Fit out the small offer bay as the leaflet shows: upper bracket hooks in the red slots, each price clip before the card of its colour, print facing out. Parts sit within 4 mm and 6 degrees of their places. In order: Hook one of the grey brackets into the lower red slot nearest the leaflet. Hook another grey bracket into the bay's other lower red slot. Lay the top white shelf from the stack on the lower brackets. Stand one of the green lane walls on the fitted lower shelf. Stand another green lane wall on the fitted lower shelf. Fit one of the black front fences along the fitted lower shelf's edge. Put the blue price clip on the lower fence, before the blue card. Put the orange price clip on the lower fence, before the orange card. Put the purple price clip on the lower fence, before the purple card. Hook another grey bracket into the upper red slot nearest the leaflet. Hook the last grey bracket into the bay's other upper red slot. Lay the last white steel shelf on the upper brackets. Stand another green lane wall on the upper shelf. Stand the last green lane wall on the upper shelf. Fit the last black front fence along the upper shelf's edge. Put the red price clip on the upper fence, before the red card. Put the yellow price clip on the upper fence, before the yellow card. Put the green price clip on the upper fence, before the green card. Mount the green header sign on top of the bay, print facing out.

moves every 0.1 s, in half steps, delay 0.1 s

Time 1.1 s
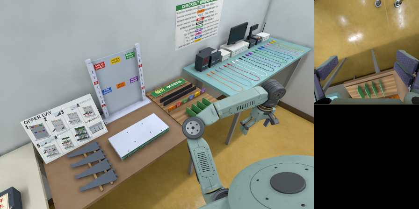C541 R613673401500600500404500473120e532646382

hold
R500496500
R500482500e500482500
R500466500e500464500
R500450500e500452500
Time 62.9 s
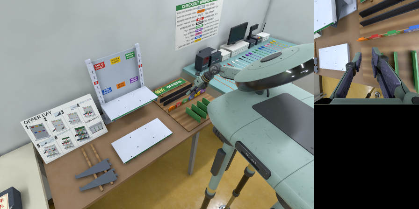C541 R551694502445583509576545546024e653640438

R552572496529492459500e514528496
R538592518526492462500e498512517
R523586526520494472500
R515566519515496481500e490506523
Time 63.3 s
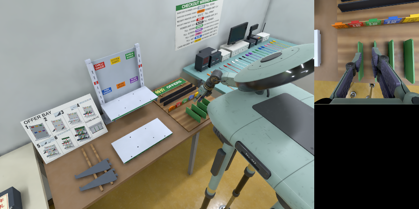C541 R562706500469592526582512557024e657644434

R509534511508498488500e495510517
hold
hold
hold
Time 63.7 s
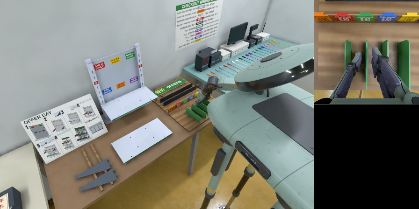C541 R564715502477592531581500559024e656645438

R501520499500500500490
R503540497
R503550497
R501546499
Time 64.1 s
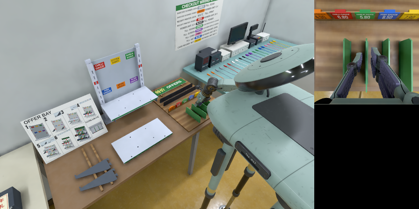C541 R565719502477592531581500559017e656647438

R500542500
R500536500
R500524500
hold
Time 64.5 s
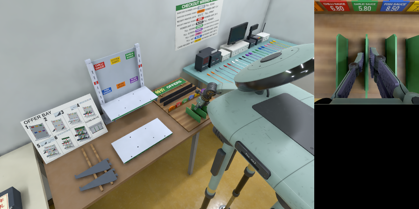C541 R565727502477592531581500559014e656651440

R500500500
R500498500500500500486
hold
R500500500
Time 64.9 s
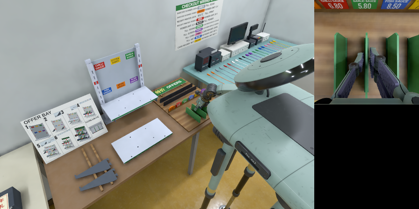C541 R565728502477592531581500559012e656651440

hold
hold
hold
hold
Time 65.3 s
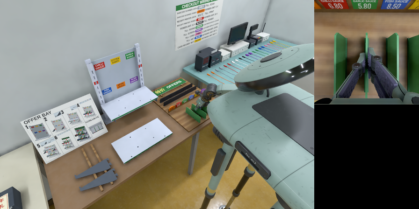C541 R565728502477592531581500559003e656651440

hold
hold
R500484500
R500466500
R492440500
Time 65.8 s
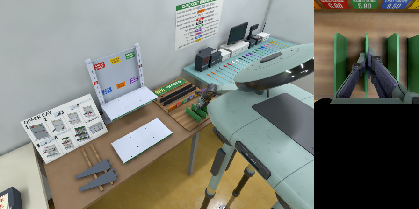C541 R565727502477592531581500558003e656651440

R476422500
R442412499e469466531
R413416498e454484563
R392418497501500499500e437490586
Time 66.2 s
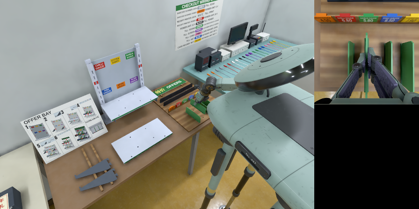C541 R560713502477592532581500558003e653644441

R387420498e423492592
R385422496e416492588
R384426498e407494586
R381436498e395494581
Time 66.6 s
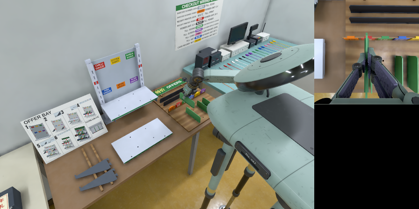C541 R538696501478592532581499558003e638642459

R379450497e389500575
R375462495e380496565
R375472495e376510561
R368486494499500501500e368510551
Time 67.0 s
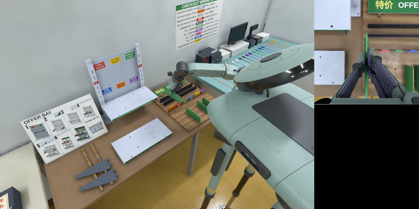C541 R513685500478592532581499558003e616641474

R368496494e372504535
R364502496
R364502496500498503500
R361502496
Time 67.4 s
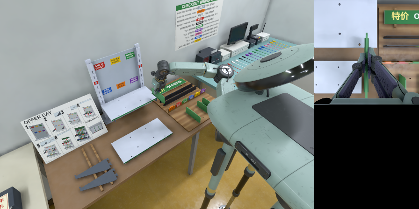C541 R486684499478593530581500558003e588642482

R364500499
R362498497
R361496499504500501500
R364496499506500503500
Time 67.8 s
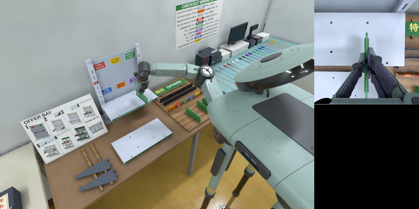C541 R457683498478593529581501559003e560642480

R365496500
R387504500504500504500
R412512502
R449528503
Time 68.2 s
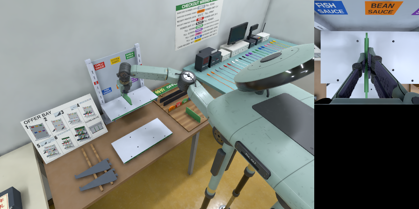C541 R431683497478593531581500559003e533644469

R476538506503500503500
R495530506
hold
hold
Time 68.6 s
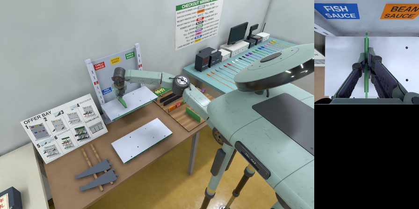C541 R424689497477592533581500558003e527648467

hold
hold
hold
R499502501500500497500
R499506501
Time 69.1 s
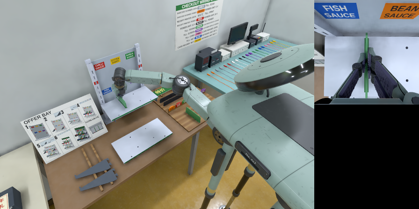C541 R424689497477592533581500559003e527648467

R499512499
R500512500
R501512501
R501512501
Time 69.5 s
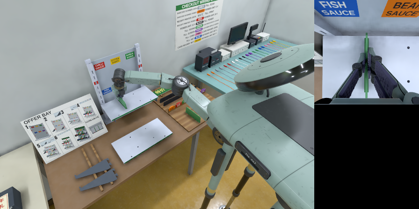C541 R424691497478592532581499559003e526649466

R500512500
R500508500
hold
hold
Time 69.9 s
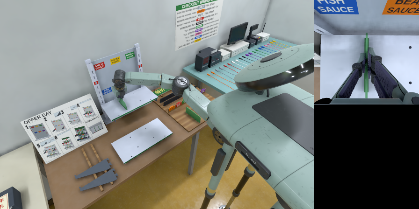C541 R424693497477592533581499559003e527650467

R500502500500500500518
R500500500
R500498500
R500490500
R500462500
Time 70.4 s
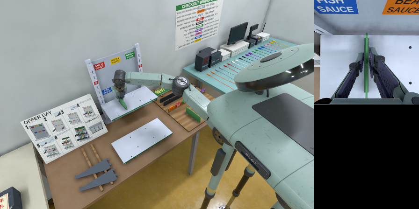C541 R424693498477592533581499559017e527650467

R508436500
R545436498497500503500
R591456498493500505500
R623482500493500505500
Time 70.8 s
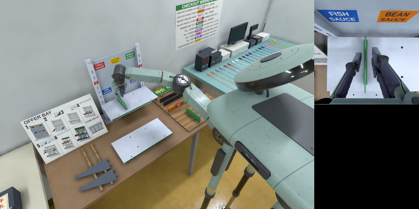C541 R427683497477592532581500559024e530645467

R636494496492500506500e648494563
R643508494492500503500
R640516494490500502500
R636528496492500500500
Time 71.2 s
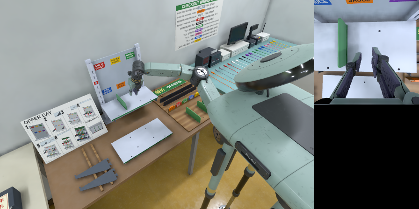C541 R454681497472592528581506558024e559642480

R634538494491500498500
R634550494494498495500
R631558494493498493500
R631562494494500492500
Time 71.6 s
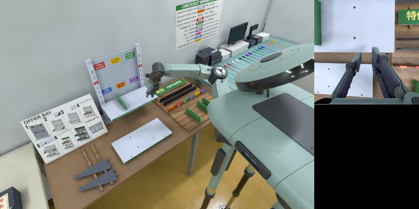C541 R481688496472593525581508559024e587646483

R631562494494500492500
R630558493495500490500
R636556493495500490500e614542463
R637552494495500490500e616540451
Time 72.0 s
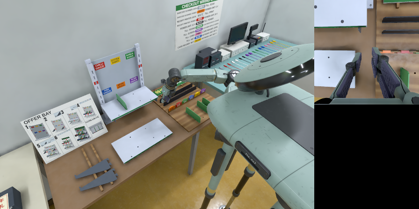C541 R507700495477595522581506558024e611652479

R634548494495500490500
R636544493495500490500
R631540492495500490500
R616536494495500490500
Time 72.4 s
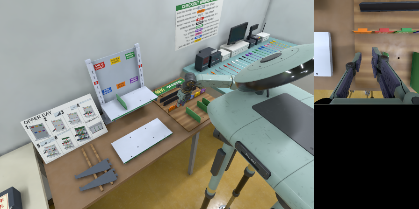C541 R535709494482596520581503558024e635659468

R582526496
R545514498498500496500
R516506501500500497500
hold
